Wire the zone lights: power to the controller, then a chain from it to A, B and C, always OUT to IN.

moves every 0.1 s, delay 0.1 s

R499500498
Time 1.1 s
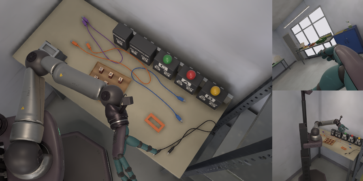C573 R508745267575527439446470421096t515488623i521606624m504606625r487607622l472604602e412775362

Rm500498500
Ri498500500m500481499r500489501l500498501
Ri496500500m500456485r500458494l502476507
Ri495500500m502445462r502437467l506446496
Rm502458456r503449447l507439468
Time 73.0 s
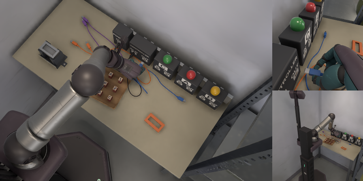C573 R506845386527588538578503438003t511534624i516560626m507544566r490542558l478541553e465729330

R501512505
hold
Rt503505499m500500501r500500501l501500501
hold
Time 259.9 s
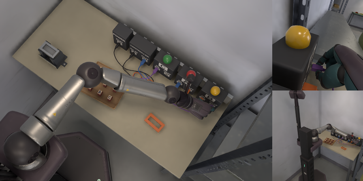C573 R584852339545587520576475440000t509548620i514570627m507545563r490543556l478542551e458781353

R500497516t511527483i511448472
hold
hold
R499497516
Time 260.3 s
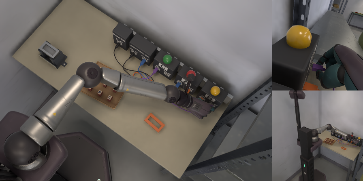C573 R584852340545587520576475439000t508548619i514571627m507545563r490543556l478542551e458781353

R498497516
R497497517
R496497518
R497497519
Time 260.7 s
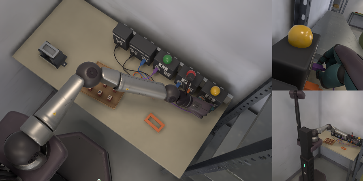C573 R584852341545587520576475440000t509550619i514572627m507545563r490543556l478542551e457782353

R497497519
Rt510522485
Rt509521486
hold
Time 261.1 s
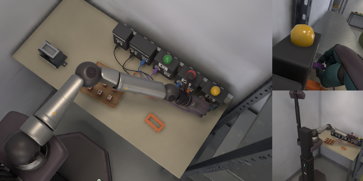C573 R584853341545587520575475439000t512554617i513576627m507545563r490543556l478542551e456782354

Rt508520487
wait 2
R499496516
R499496517
R500496518
R500496519
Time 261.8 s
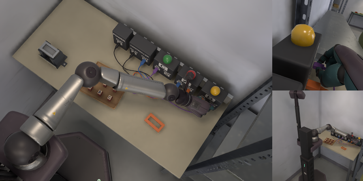C573 R584853342545587520575475439000t512554617i513576627m507545563r490543556l478542551e456783354

hold
hold
hold
hold
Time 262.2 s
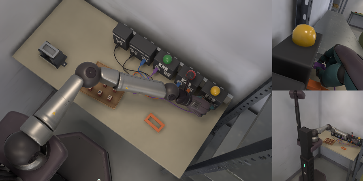C573 R584853342545587520575475439000t512555617i513577627m507545563r490543556l478542551e456783354

R500496511
R500497505
R501497498
R502497494
R501497494
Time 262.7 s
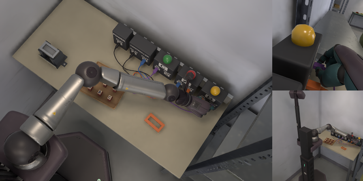C573 R584853342545587521576475440000t514554617i513575626m507545563r490543556l478542551e457782354

R500497496t506521486i512443473
hold
Rt505524484i511445474
hold
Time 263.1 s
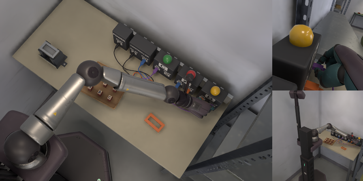C573 R584852341545587522577475441000t515551618i514573627m507545563r490543556l478542551e459779353

hold
hold
R500498501
R501498504
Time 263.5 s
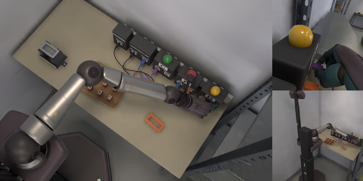C573 R584852341545587522577475442000t515551618i514573627m507545563r490543556l478542551e459778352

R501498507
R501498510
R502498511
R503498513
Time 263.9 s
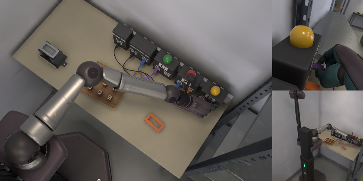C573 R585852341545587521577475441000t513552618i514573627m507545563r490543556l478542551e458780353

R503498514
R503498513
R502498509t508522486i511444472
R501498504
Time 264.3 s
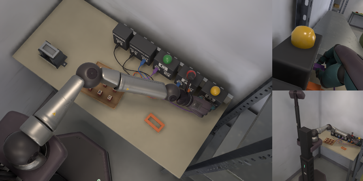C573 R585852342545587520576475440000t511552618i514573627m507545563r490543556l478542551e458783353

R500498500
R500498497
R499498498
hold
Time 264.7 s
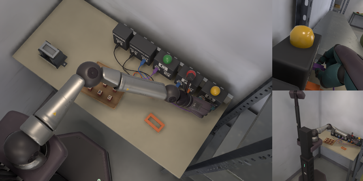C573 R585852341545587521576475441000t513551618i514573627m507545563r490543556l478542551e458781353

R500498500
hold
hold
R501498500
R502498499t504519489i507457483
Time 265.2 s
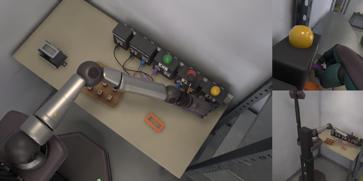C573 R585852341545587521577475441000t514551618i514572627m507545563r490543556l478542551e459779352

Rt501507497i502484497
R502498499t500500499i500502500
Rt500499499i499505499
Rt500497499i500507499
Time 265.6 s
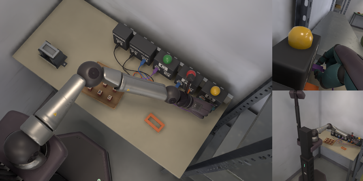C573 R585852340545587522577475441000t513548620i514572627m507545563r490543556l478542551e459779352

Rt502485503i501503499m500499505r500498503l500498504
Rt503480505i501496500m500499506r500498506l500499503
Rt503482505i501492500m500500506r500500505l501498506
Rt501492502i500492499m500500506r500500503l500500503
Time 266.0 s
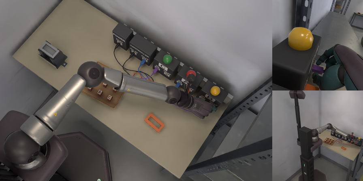C573 R586852340545587522577475441010t514535622i515576626m507544567r490541559l478541553e460779352

Rt500494501i500495499m500500505r500500502l500500503
Rt500494501m500500502r500500502l500500502
Rt500493501m500500502r500500502
Rt500492501i500498500r500500502
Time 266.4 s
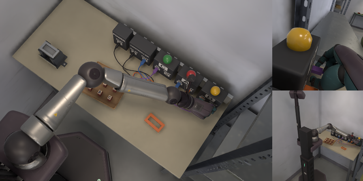C573 R586852340545587522577475441012t515530624i515569625m507544573r490541563l478540557e460779352

Rt500492501l501500501
R497500501
R496498500i500498500r500499501l500499501
R494494498t500492502l500499501
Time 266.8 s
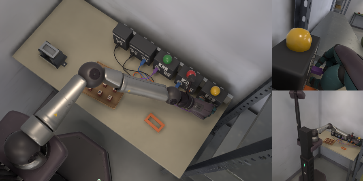C573 R586852340545587522577475441013t515528624i515568626m507544574r490541565l479540559e460778351

R490487493r500499501
R486478488500499500500
R480468484502497502500t499498500
R476460482505494504500t500500499i500504500
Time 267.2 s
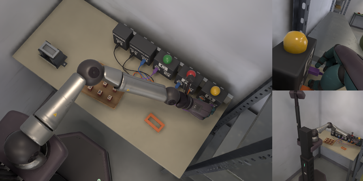C573 R584848338545587522577475442020t515521626i515567626m507544574r490540566l478539560e460772352

R470457487508490507500t500489499i500517500
R467455494511486509500t500477499i500528500
R464456502514482512500t500469498i500533498
R462456506515479514500
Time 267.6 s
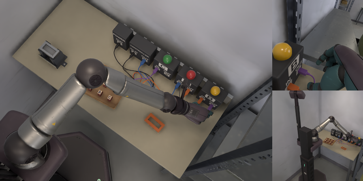C573 R575837333537587531583484446037t515511625i515583626m507544574r490540566l478539560e466738336

R460457507516477516500i500511498
R458457507516476517500i500503499
R457457506516476519500
R455454506515475522500
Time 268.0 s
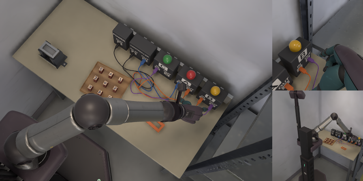C573 R561824336513585551594507466072t515488623i515605624m507544574r490540566l478539560e470716298

R454453506514476524500
R455455506512477524500
R459460505510480522500e492501462
R468469504507485517500e496502476
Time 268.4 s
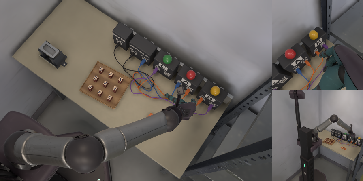C573 R546810339478575562594533493071t515488623i515603624m507544574r490540566l478539560e467712271

R477479502504490513500
R487488501502494508500
hold
hold
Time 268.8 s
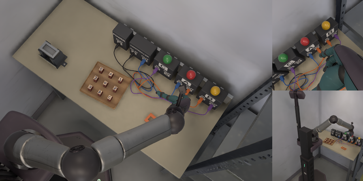C573 R537801340459567562588547508071t515488623i515603624m507544574r490540566l478539560e465712266

R498499499
hold
hold
hold
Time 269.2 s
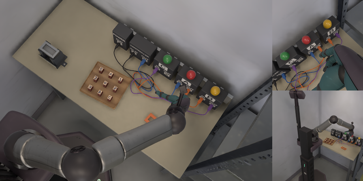C573 R536801340457566562587548509071t515488623i515603624m507544574r490540566l478539560e466713265

hold
R498500500
hold
hold
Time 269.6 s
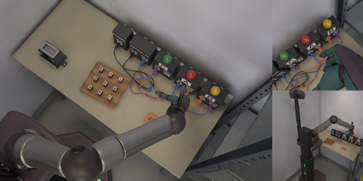C573 R536801340457566562587549509071t515488623i515603624m507544574r490540566l478539560e466713265

hold
hold
hold
hold
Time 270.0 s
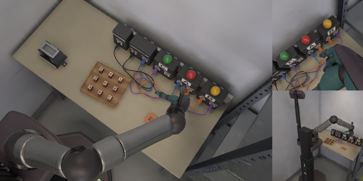C573 R536801340457566562587549509071t515488623i515603624m507544574r490540566l478539560e466713265

done
